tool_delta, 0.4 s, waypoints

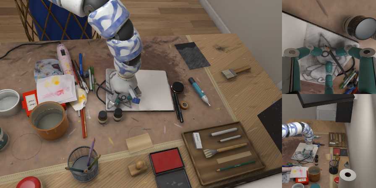R 32 642 420, 0 100 1, -100 0 5, 36, tips 0 -26 133, 22 13 132, -22 13 132. Camera 662, 14 81 57, 99 -16 0

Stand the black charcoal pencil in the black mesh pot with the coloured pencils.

R500501510500501500501t500500500i500500500m500500500
